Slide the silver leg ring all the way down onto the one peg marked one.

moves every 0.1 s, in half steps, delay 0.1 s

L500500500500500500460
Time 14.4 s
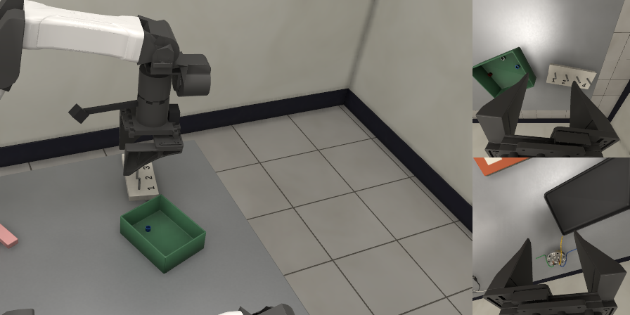C539 R518686331500600501471499596075 L475689474501600500470500595075

L505502494499496502460
L515504485497490501460
L528508477497482503477
L541512468496474505500
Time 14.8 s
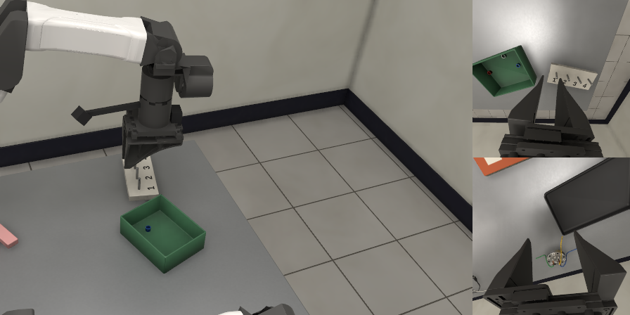C539 R518686331500600501471499596075 L476689472500600499468501595026

L550516461494468504500
L554518458494464504500
L553518460494464504500
L551518459494464504500
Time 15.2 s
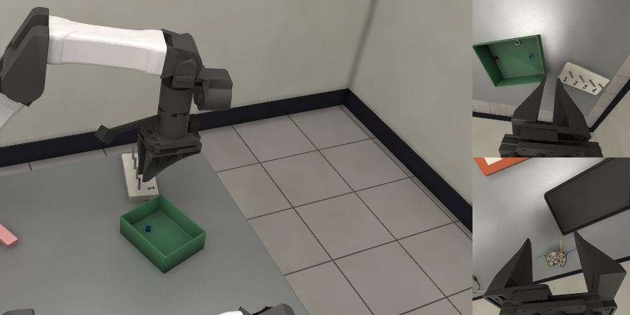C539 R518686331500600501471499596075 L486692465499600496448503585020

L548516462492468503500
L542514466492472503500
L532512473495478502500
L522508481497484503500
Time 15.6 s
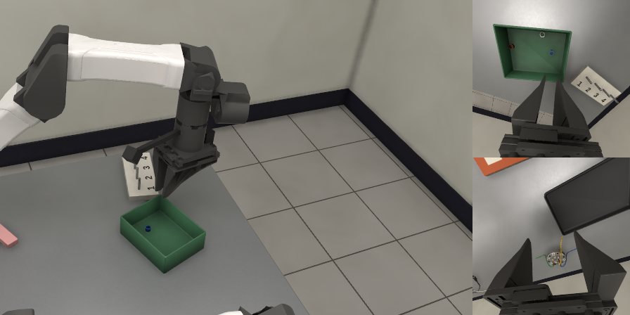C539 R518686331500600501471499596075 L495695459499600492432506573020

L512504488497490501500
hold
L502502496499498502500
hold
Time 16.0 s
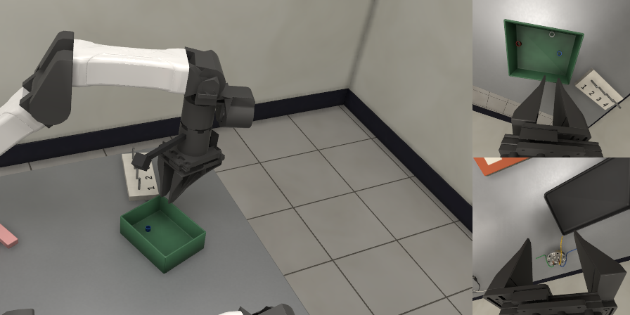C539 R518686331500600501471499596075 L497696457499600491428506569020

hold
L500502496
L493508486502498501500
L485516476504496500500
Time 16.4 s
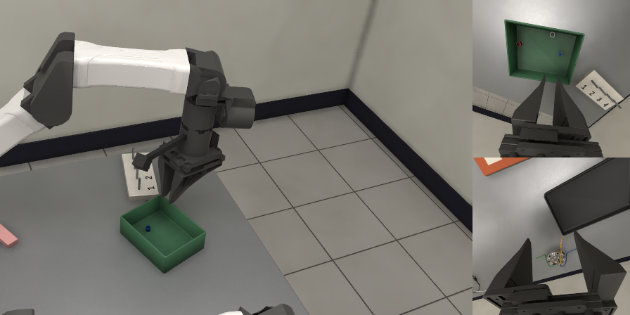C539 R518686331500600501471499596075 L497696457499600491428506569020

L473528462505494498500
L467538452506492496500
L468546455505494498500
L474546464504496500500
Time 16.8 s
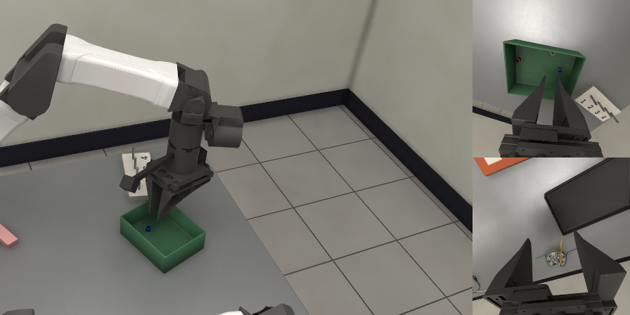C539 R518686331500600501471499596075 L492702449500600494426504567020

L483538475
L489528484503498499500
L497516492
hold
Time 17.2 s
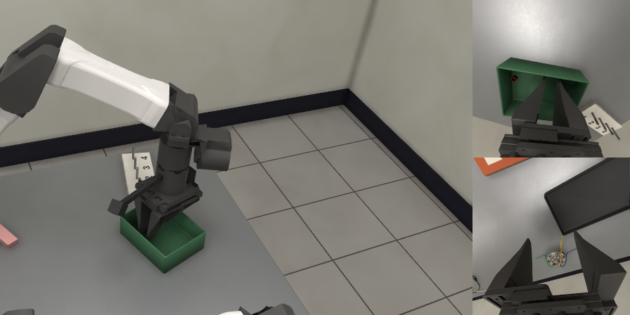C539 R518686331500600501471499596075 L489709445499600495425503566020

hold
hold
L499504497500500500500
L496508494
L496512494
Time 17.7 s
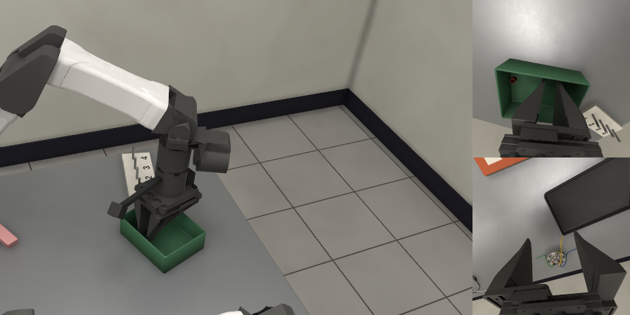C539 R518686331500600501471499596075 L489710444499600495425503566020

L498512495
L498512495500498500500
L497512497
hold
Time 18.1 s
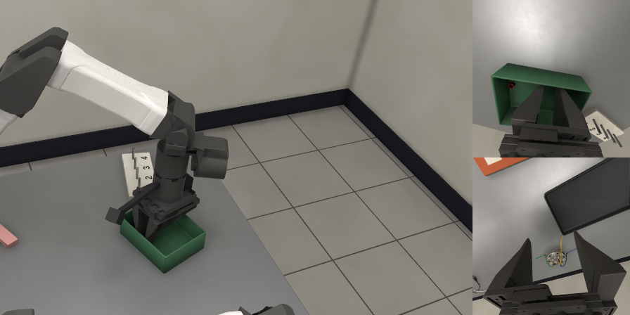C539 R518686331500600501471499596075 L488712443499600495425502566020

hold
hold
L503500499500500500488
hold
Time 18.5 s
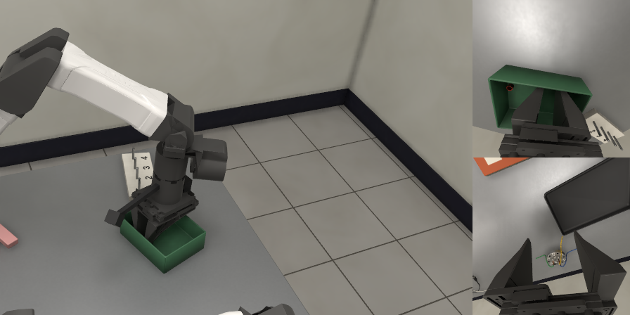C539 R518686331500600501471499596075 L488713443499600495425502566020

hold
L501500498500500500497
hold
hold
L500502500
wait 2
L501484507
L505466513
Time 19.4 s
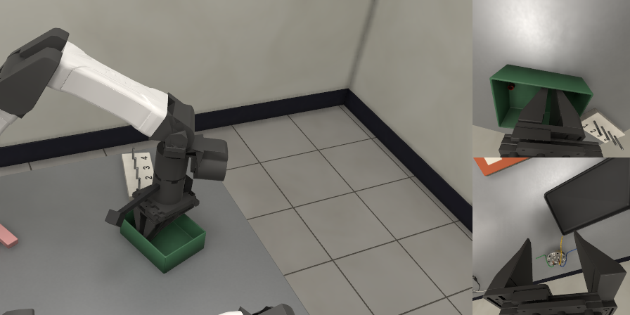C539 R518686331500600501471499596075 L488713443499600495425502566009

L506440511
L504426515
L497426536501504498500
L491442564503506499500
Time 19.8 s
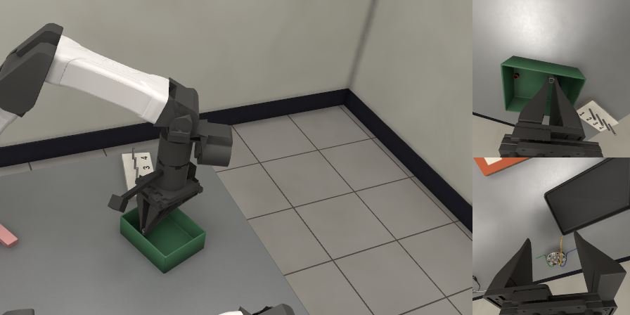C539 R518686331500600501471499596075 L489704446499600495425502566009

L483468591502508501500
L480490607501508503500
L480500609501508503500
L480504603502508501500
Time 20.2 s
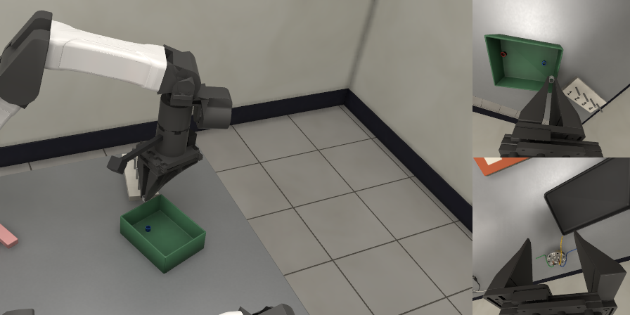C539 R518686331500600501471499596075 L487697458499600496427502568009

L485508587
L489514569500506500500
L492518547
L494518528
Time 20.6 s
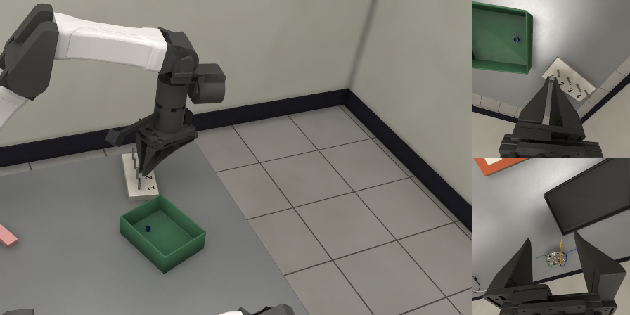C539 R518686331500600501471499596075 L484698477498600497430501571009

L496514514
hold
hold
hold
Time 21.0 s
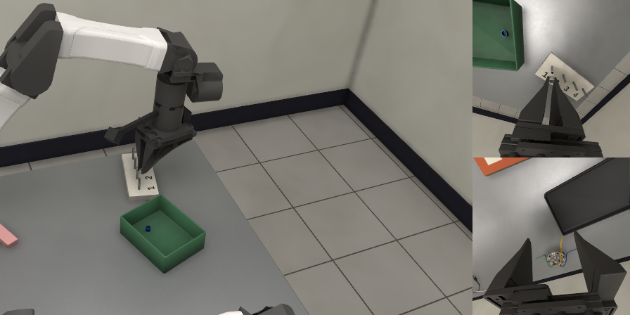C539 R518686331500600501471499596075 L483700481498600497431501572009

L499504497
L497508497502502501500
L495508496
L495506496501502498500
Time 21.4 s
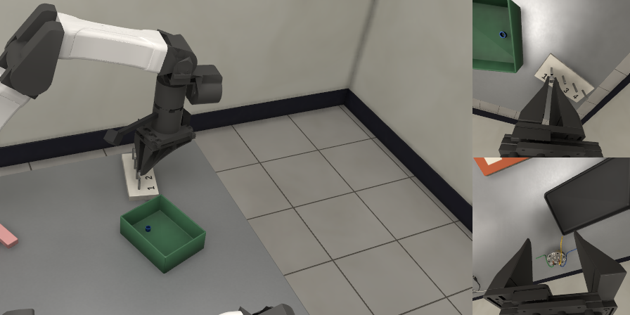C539 R518686331500600501471499596075 L482701480498600497431501572009

L496504498
hold
hold
hold
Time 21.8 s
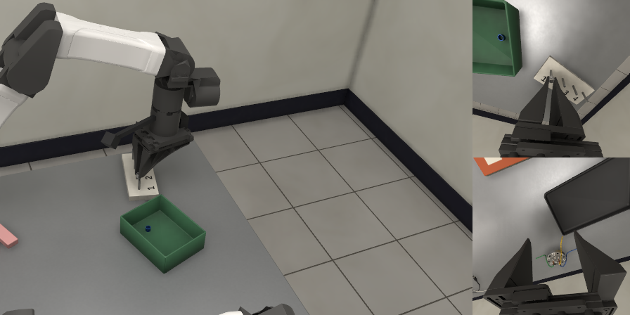C539 R518686331500600501471499596075 L482702480498600497431501573009

L501504503500500500500
L503510503500498500500
L503516503500498500500
L501520503
L500524500
L500528500
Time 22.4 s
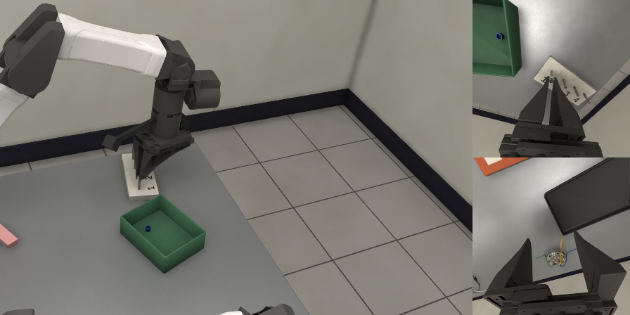C539 R518686331500600501471499596075 L482704481498600497431501572009

L500530500
L500528500
L500522500
L500514500
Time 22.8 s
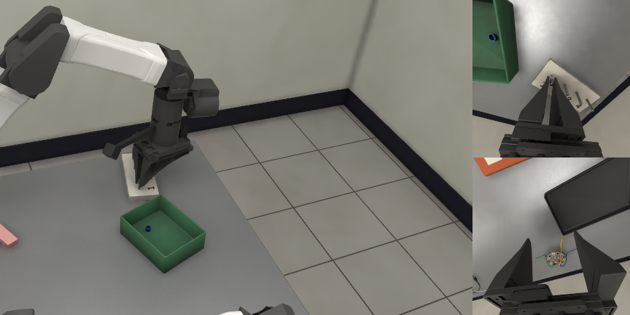C539 R518686331500600501471499596075 L482709480498600497431501572009

L500508500
hold
hold
hold
L500504500500498500513
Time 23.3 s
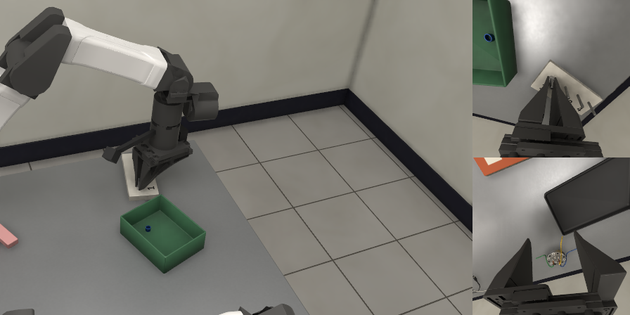C539 R518686331500600501471499596075 L482711480498600497431501572009

hold
L500502500
hold
L500494500
L500480500
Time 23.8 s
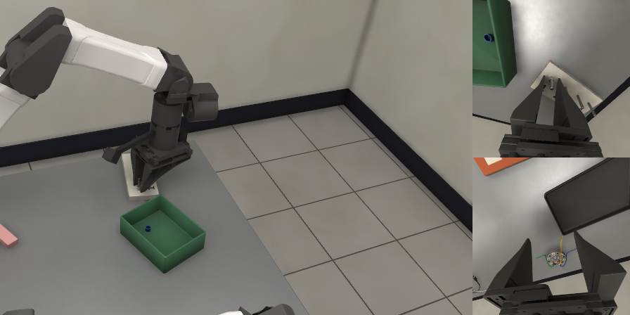C539 R518686331500600501471499596075 L482711480498600497431501572022

L500462500
L500444500
L498440499500500500540
L498446499500500500540
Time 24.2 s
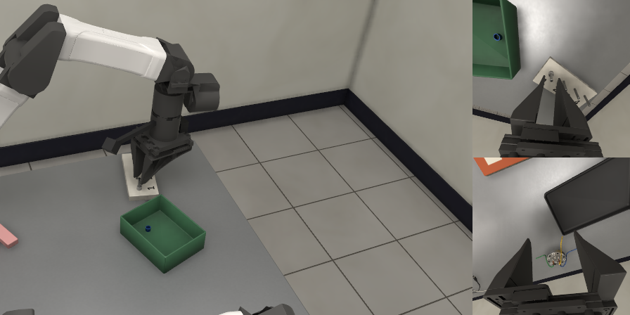C539 R518686331500600501471499596075 L482705480498600497431501572022

L498456499500500500540
L500468500500500500528
L499480502
hold
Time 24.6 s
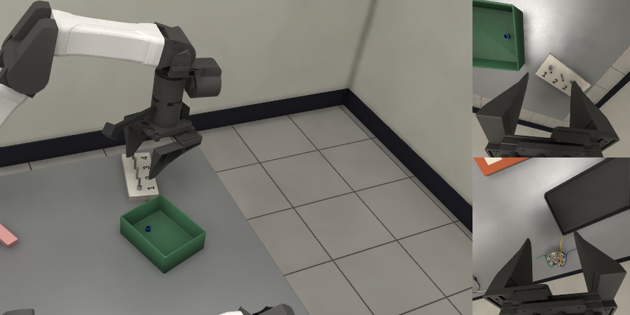C539 R518686331500600501471499596075 L482696480498600497431501572075

L500496500
hold
hold
hold
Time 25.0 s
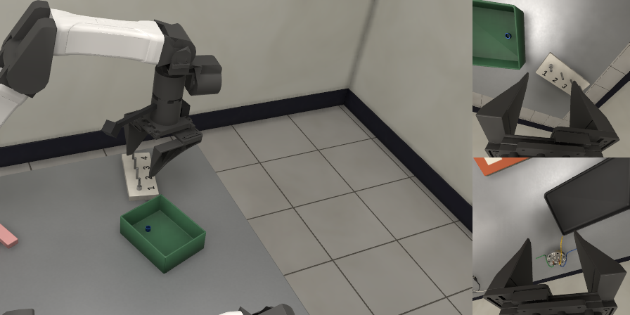C539 R518686331500600501471499596075 L482696480498600497431501572075

hold
hold
hold
hold
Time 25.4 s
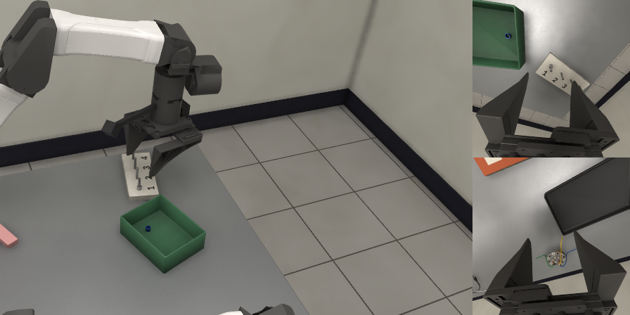C539 R518686331500600501471499596075 L482696480498600497431501572075

hold
hold
hold
hold
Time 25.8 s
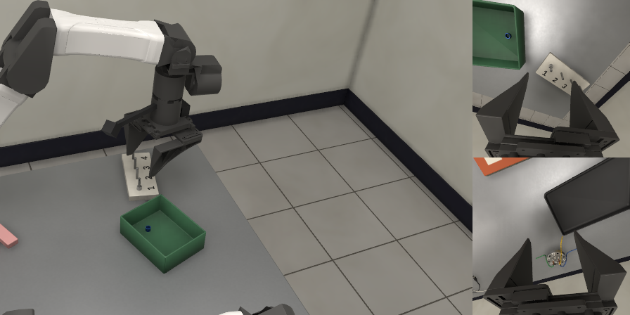C539 R518686331500600501471499596075 L482696480498600497431501572075

done
